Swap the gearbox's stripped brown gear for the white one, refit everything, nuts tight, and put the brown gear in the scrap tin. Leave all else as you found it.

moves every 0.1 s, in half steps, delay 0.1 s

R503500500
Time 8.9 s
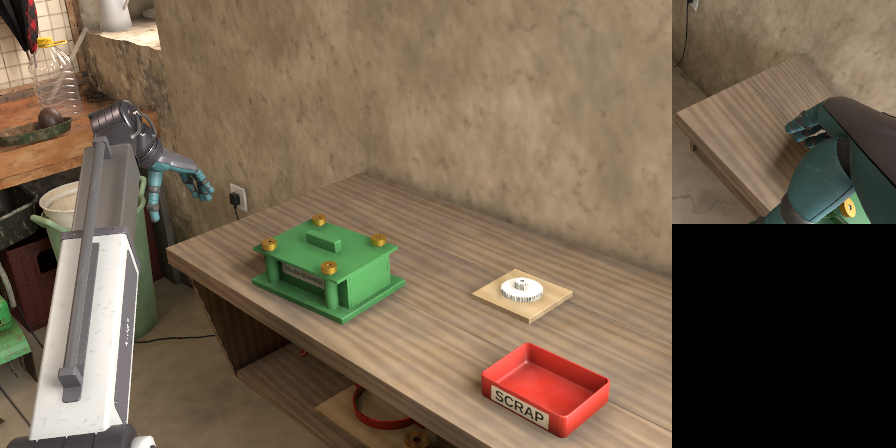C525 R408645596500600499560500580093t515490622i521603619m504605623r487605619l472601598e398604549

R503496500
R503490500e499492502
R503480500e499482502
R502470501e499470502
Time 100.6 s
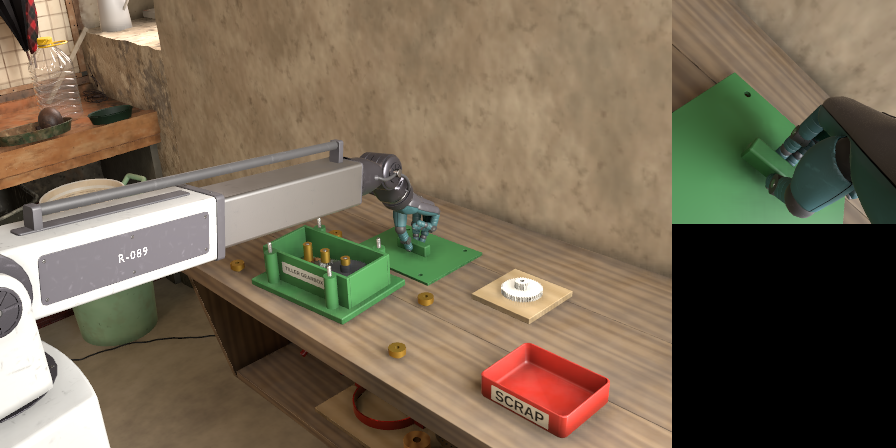C525 R525681608500600500569500572013t515533622i521562623m506561623r492528564l483531556e493626566

Rt500500499i501501500r500500499
R500498500t500498499i500502500m500503499
R500484500500498500500t500493499i501506500m500506499r500500503l500500502
R500466500t499491500i501509500m500509499r500500505l500500508
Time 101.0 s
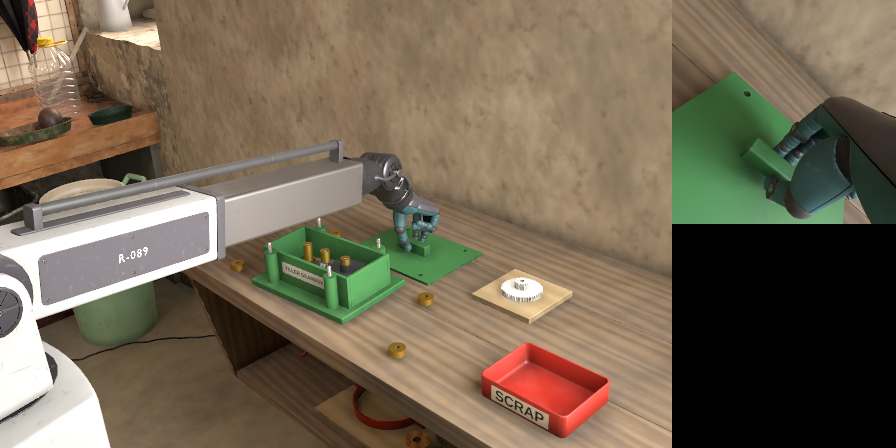C525 R524681608500600500569500572017t516531621i522564623m506563623r492528565l483531557e493626566

R501454498i501509500m500508500r499502508l500500507
R501452498i501505500m500504500r499501506l499501510
R503468500i500501500
R500490500i500499500r500501503
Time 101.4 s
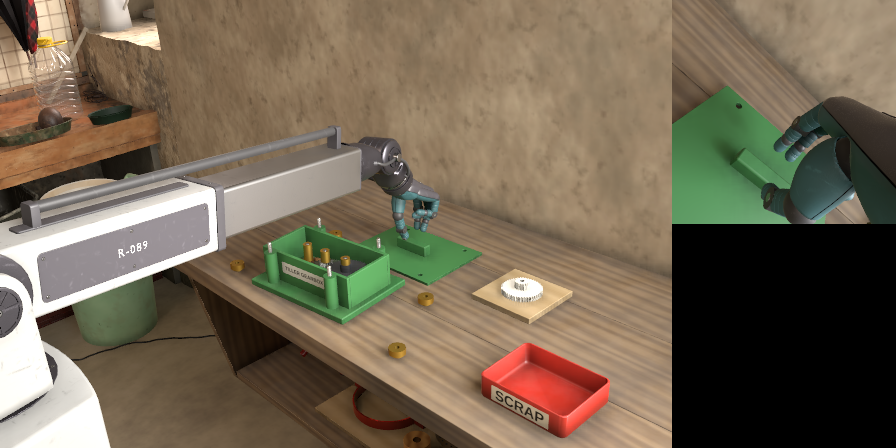C525 R524672608500600500569500573035t515523621i523573623m506572623r492529573l483530564e493618565

R500498500r500501503l500502504
Ri500499500l501501502
Rr500501502l501501502
Rt500497501i500504500m500497499
Rt500487503i498515500m499485492l500500501
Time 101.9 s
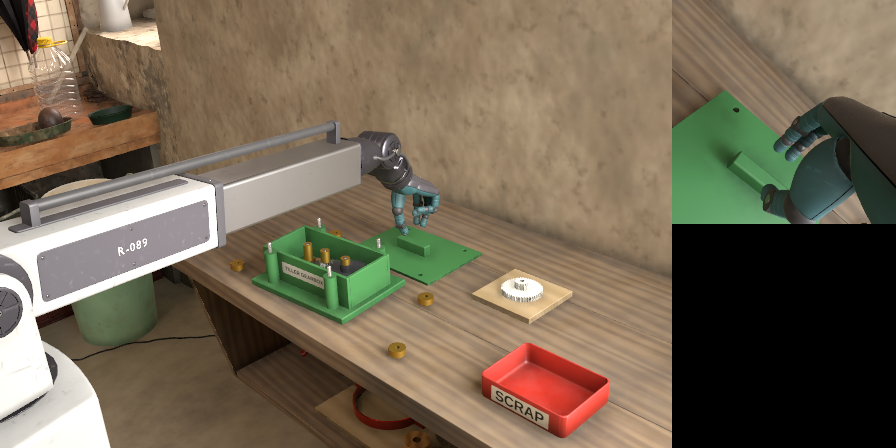C525 R524670608500600500569500573035t515522621i523572623m506572623r492531577l482532569e493617565

Rt500476502i496525498m499474481
Rt500472500i493526496m500471471
Rt500479498m501479473
Ri496508497m501491485
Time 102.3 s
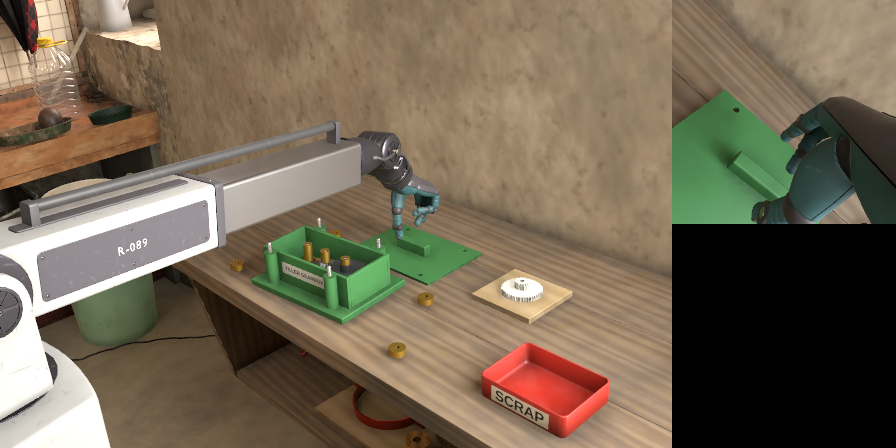C525 R524670608500600500569500573051t515506624i521591622m505553611r492531578l482532570e493617565

Ri498503499m501496491
hold
R501498498t501501500i500498501
R501486498500502500500t501505500i500495502
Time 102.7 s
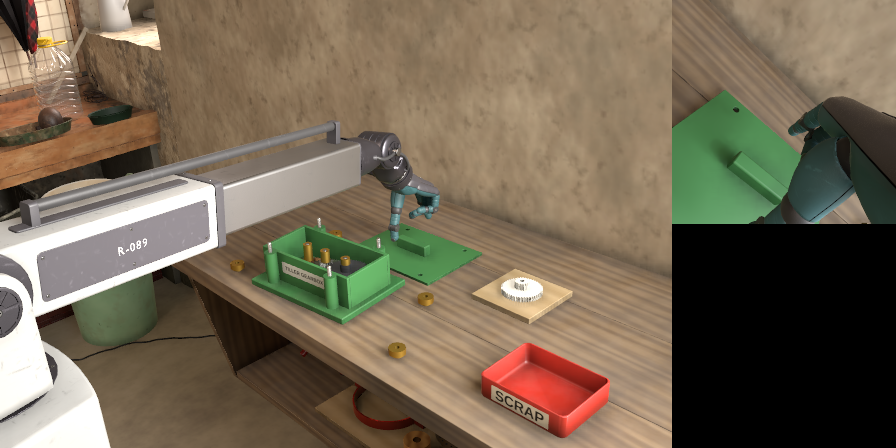C525 R524670608500600500569500573065t515490622i516603619m506537588r492531578l482532570e493617565

R500472497500506500500t501509500i500492502
R492458491500508500500t500511500i500491503
R484452481500508500500t499511500i499490502
R473456470500510500500t499511500
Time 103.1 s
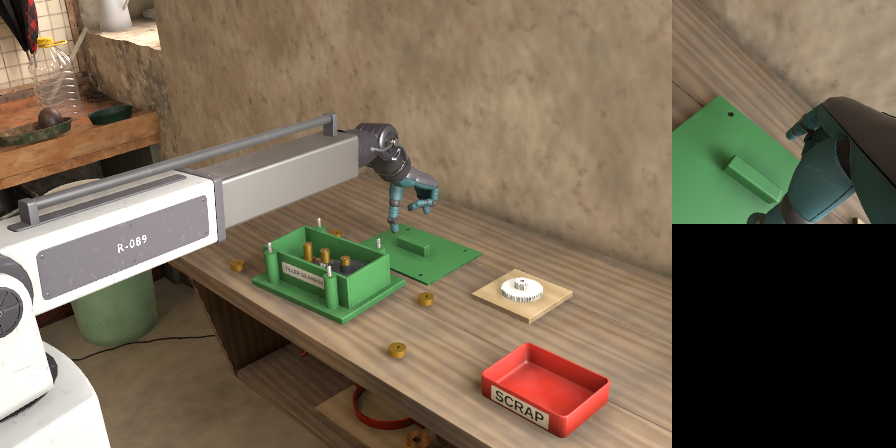C525 R524665607500600500571500570053t516498622i516595621m506537587r492531578l482532570e492612565

R464462459500512500500t500511500i500492501
R456474450500512500500t500509500i500491501
R452484449499510502500t500507500i500490501
R453488447499512502500t500505500i500491501
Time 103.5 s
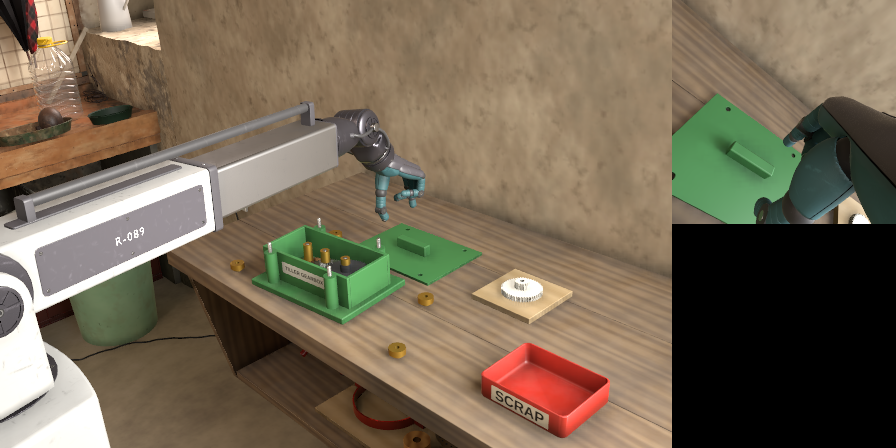C525 R516657598501600500577499564035t515511622i515585623m506537587r492531578l482532570e482605557

R455492448500512500500t500504500
R453492447500512500500t500504500i500498500
R453492447499512502500t500505500
R453492447499510502500t500500499i500497500
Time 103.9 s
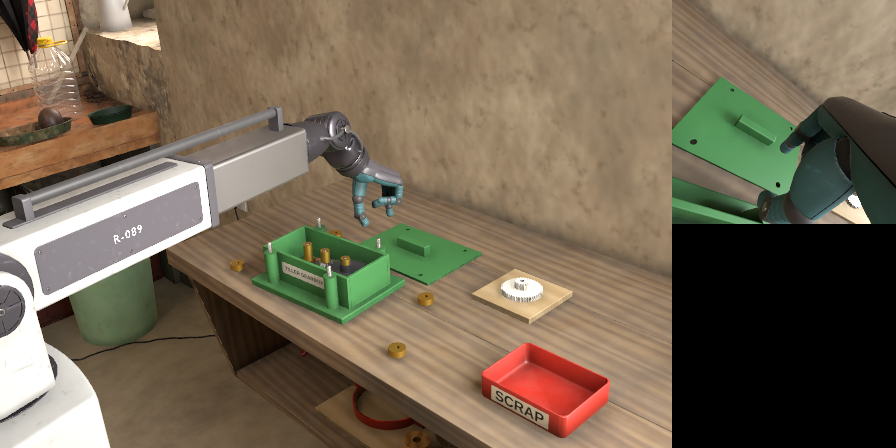C525 R505654587501600501582499557025t515517622i515577623m506537587r492531578l482532570e470603547

R453494447499510502500t500501500
R456500450499512502500t500501500
R462506455499510502500t500502500
R472516465500508500500t500502500
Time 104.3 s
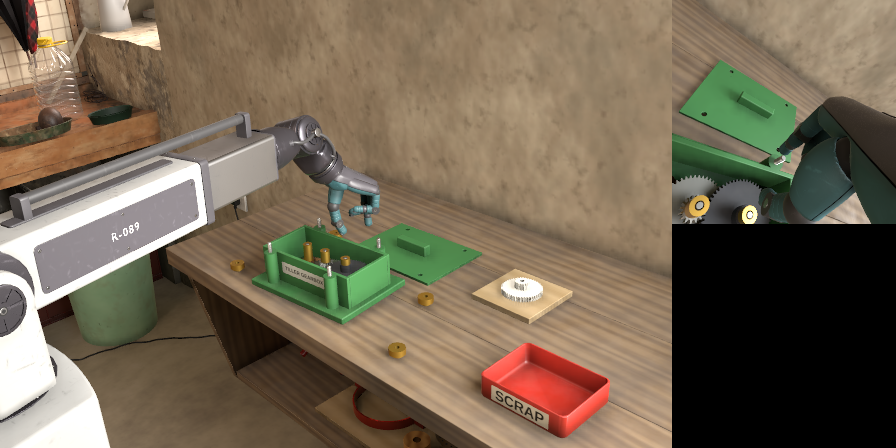C525 R496653576500600500586500550022t515518622i515575623m506537587r492531578l482532570e459602537

R481526479500506500500
R491538489t500501500
R500546497
R503530500
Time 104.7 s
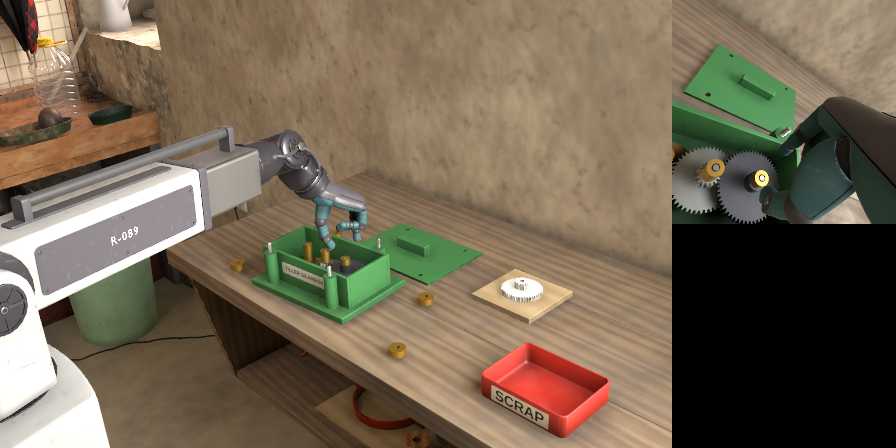C525 R490659570500600501589499545020t515520622i515574623m506537587r492531578l482532570e454606532

hold
hold
R502500501
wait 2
R500516500t500503500i500491499
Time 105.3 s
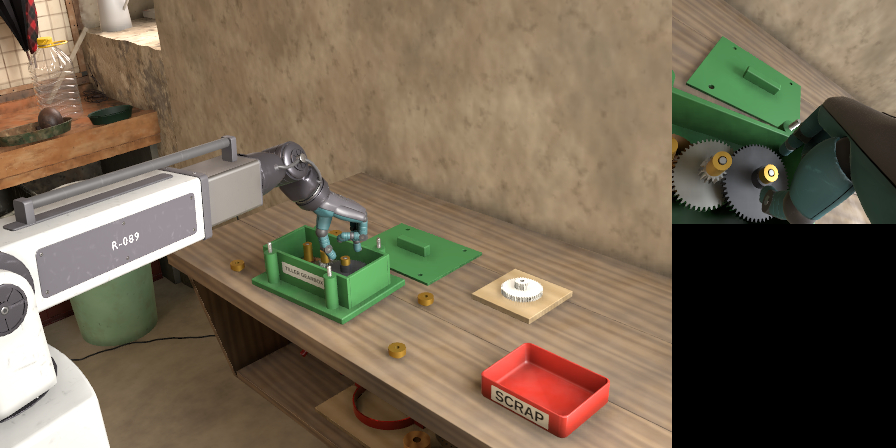C525 R490662570500600500589500546020t515521622i515574623m506537587r492531578l482532570e454610533

R500528500t500507500i500487499
R501520498t500510500i501485498
Rt500512500i501491499
Rt500511500i500499500
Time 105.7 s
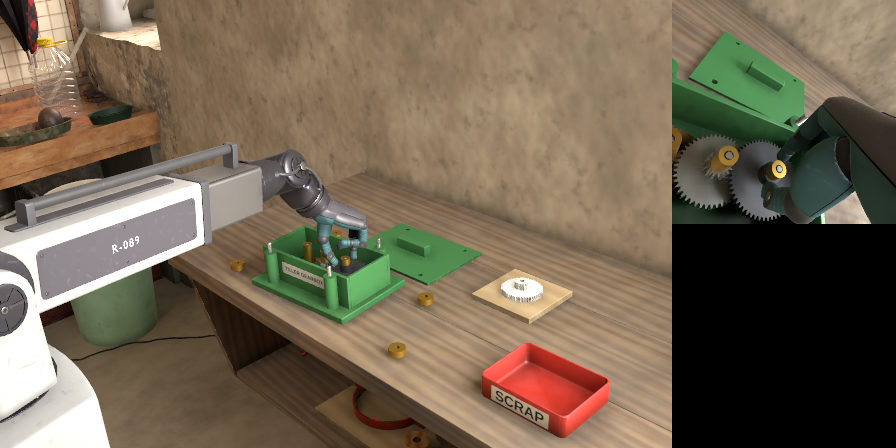C525 R490666570500600500589500546008t515526622i516563622m506537587r492531578l482532570e454613533

R502500501t500500499i500499500
Rt501502497i501493498m500499497r500499497l501500498
Rt501507495i502486496m500498496r500499496l502499496
Rt501511496m500498496r500499496
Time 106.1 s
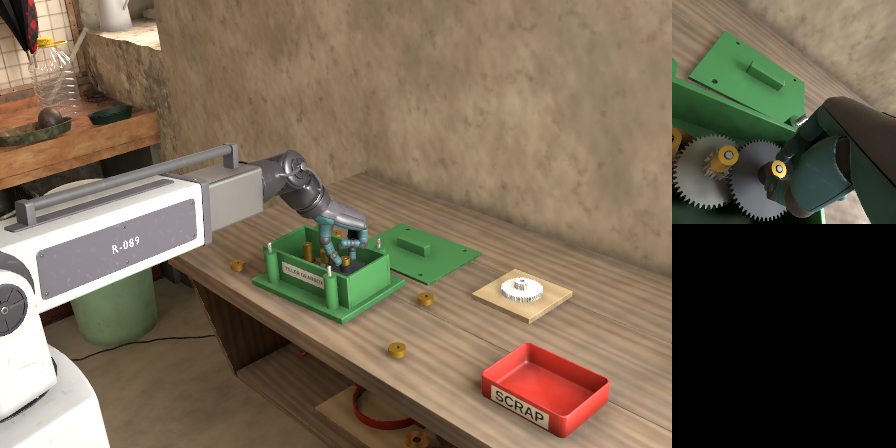C525 R490666570500600500589500546002t515532622i516561622m506536586r492531578l482532570e454613533

Rt501510497m500498496r500499496l502499496
Rm500498496r500499496l501499496
Rm500499496r500499496
R501496498m500499496r500499496l501500496
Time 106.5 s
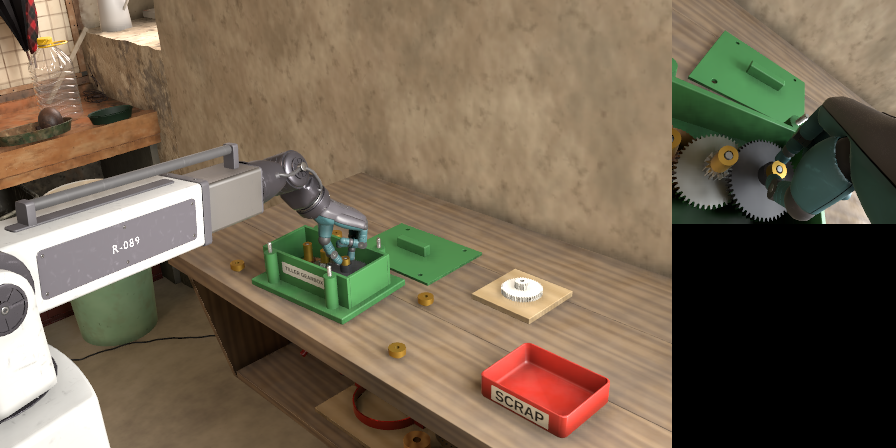C525 R490666570500600500589500546000t515533621i516560622m506534581r492530573l483530564e454613533

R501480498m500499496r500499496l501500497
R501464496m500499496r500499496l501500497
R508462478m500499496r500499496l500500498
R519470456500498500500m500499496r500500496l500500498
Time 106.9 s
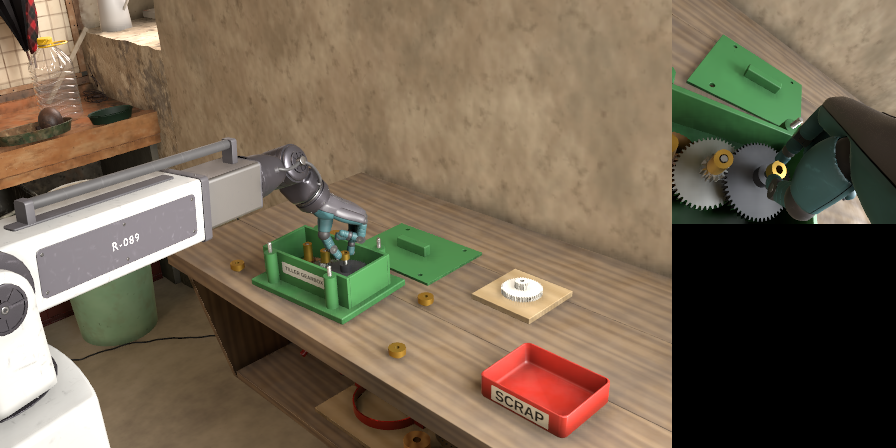C525 R490664570500600500589500546000t515533621i516560622m506533577r492529569l484530560e454609532

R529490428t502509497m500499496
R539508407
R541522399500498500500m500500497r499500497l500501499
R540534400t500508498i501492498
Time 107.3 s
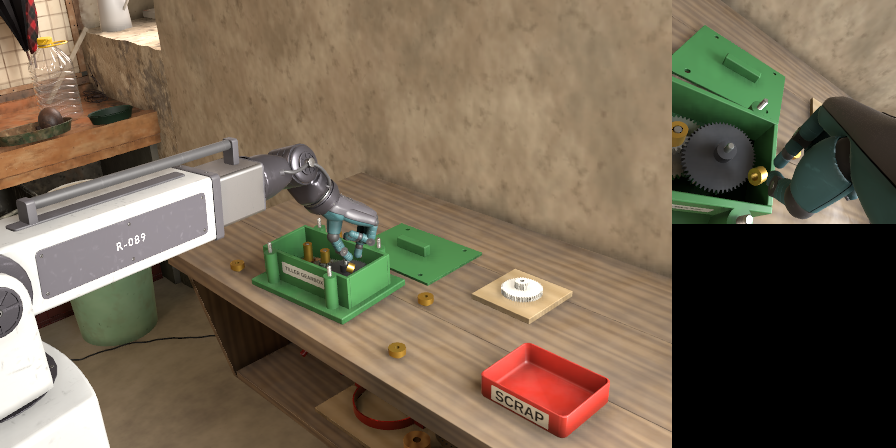C525 R494659558500600501589500546000t516536620i517555620m507532572r492528566l483530558e458607519

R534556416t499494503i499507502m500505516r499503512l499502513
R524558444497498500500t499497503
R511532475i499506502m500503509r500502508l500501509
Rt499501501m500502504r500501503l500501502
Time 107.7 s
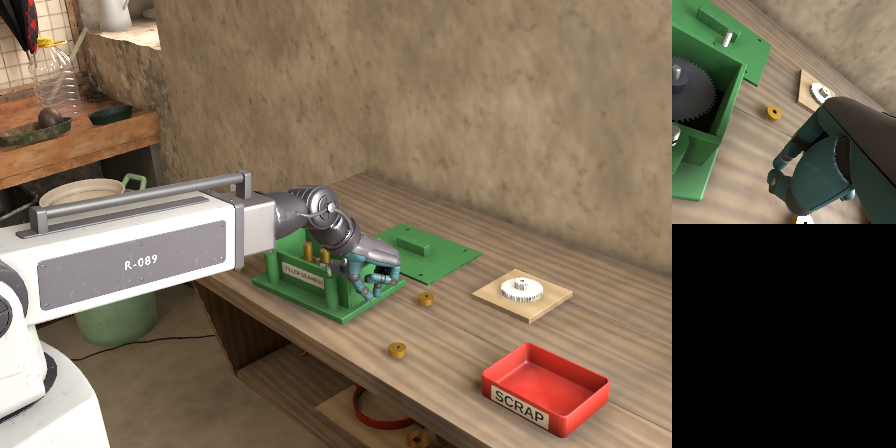C525 R502670537500600500588500548000t516536621i517555621m507535582r492530574l482531566e463615503

Ri500501500r500500501l500501502
Rt500501500i500502500
R500484503t500496500i499505501
R496460507t500492500i499508501
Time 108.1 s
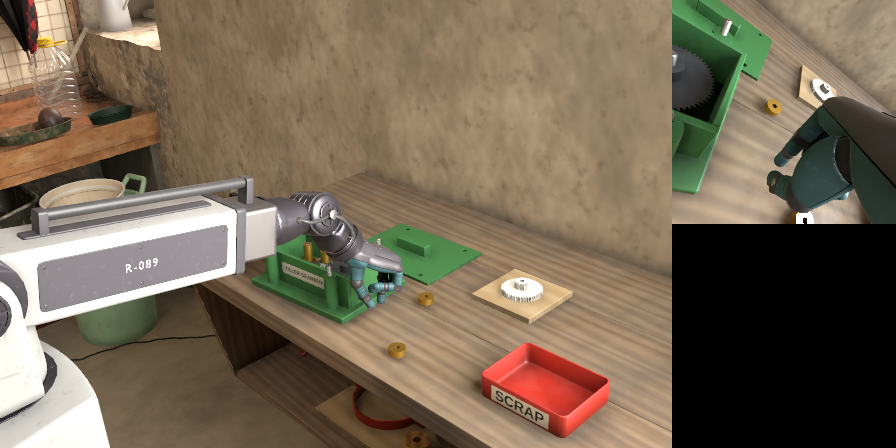C525 R503671536500600500588500548000t515537622i517558621m507536586r492531578l482532569e463616502

R487444528t500489500i499510501
R473438553500502500500t500489500i499511501
R462450576t500491500i499509500
R456470589
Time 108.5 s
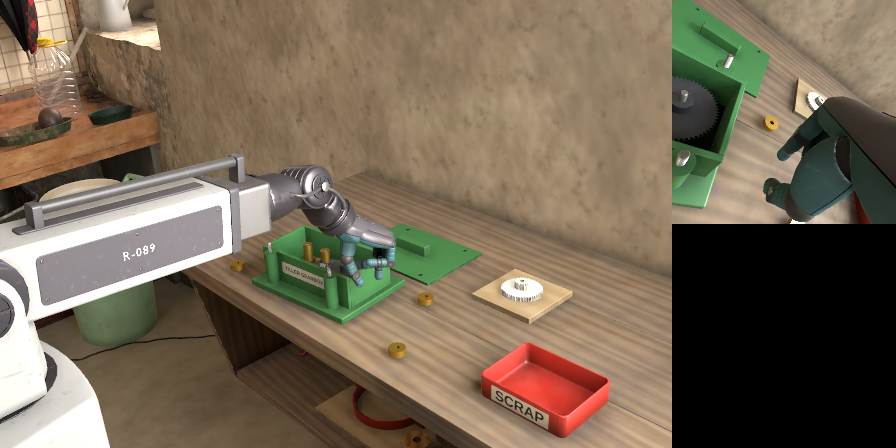C525 R500661540500600500588500548008t515529622i515566623m507537586r491531578l482532570e460607508

R453482596502502501500i500503500
R453486596
R453492593500502500500
R454502592
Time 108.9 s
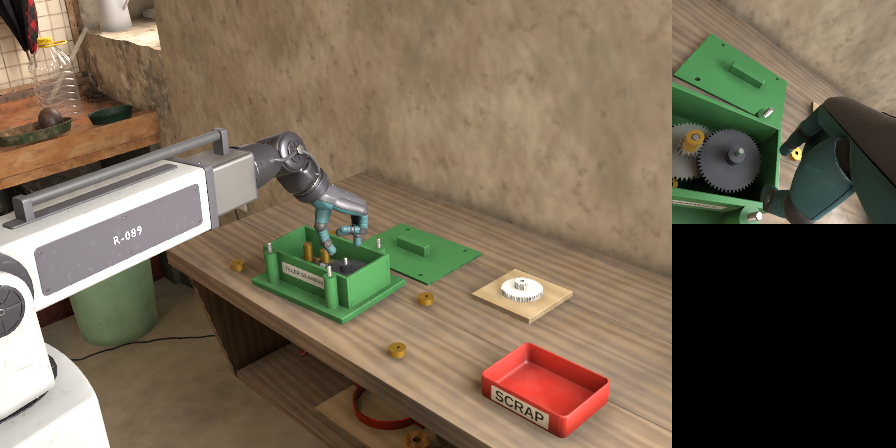C525 R489654562500600500589500546019t515522622i515574623m507537586r491531578l482532570e452603525

R462520573
R477540546502500501500
R490542521
R499530507
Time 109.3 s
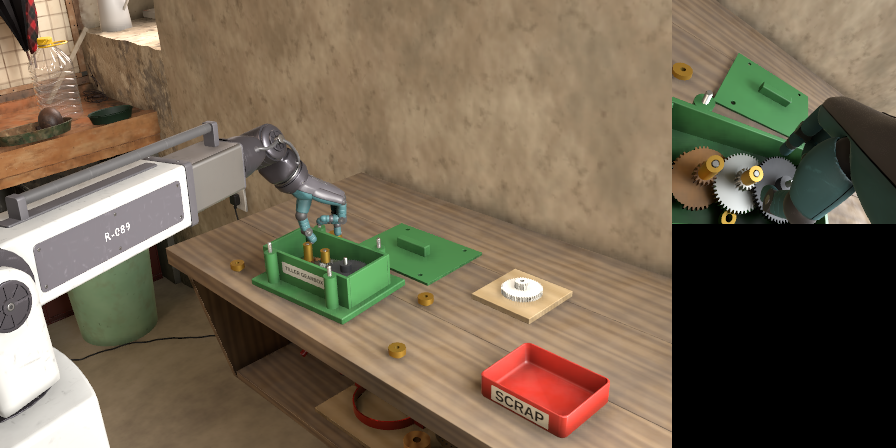C525 R480658578500600499589500545019t515522622i515574623m507537586r491531578l482532570e446606540

R502514501
hold
R501500498
hold
Rt500501500i500497500
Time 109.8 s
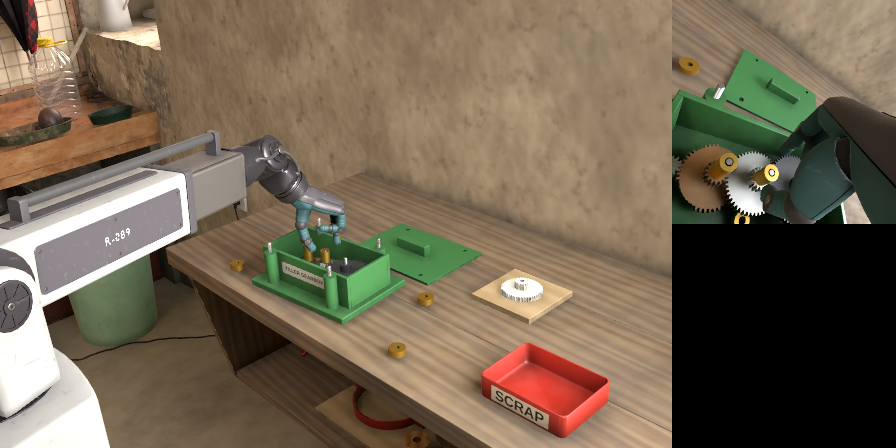C525 R480662579500600500589500546019t515522622i515574623m507537586r491531578l482532570e446610541

R503514500t500505500i500493500
R501530498t500508500i500490499
R501526498t500510500i501489499
R503512500t500511500i501490498
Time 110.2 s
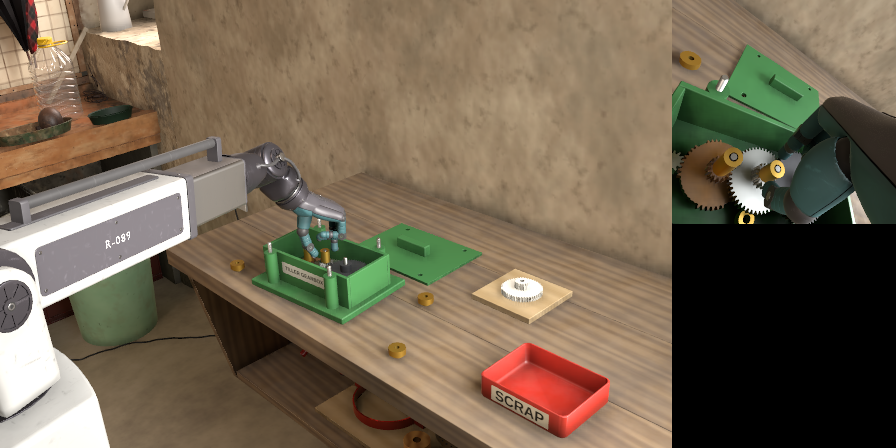C525 R480666579500600500589500546010t515527622i515567623m507537586r491531578l482532570e446612541

Rt500502500i500501500
Rt501503499i501497500m500499499r500500498l501500500
Rt501508496i501491498m500498496r500499496l501499497
Rt502513495i502486497l502499496
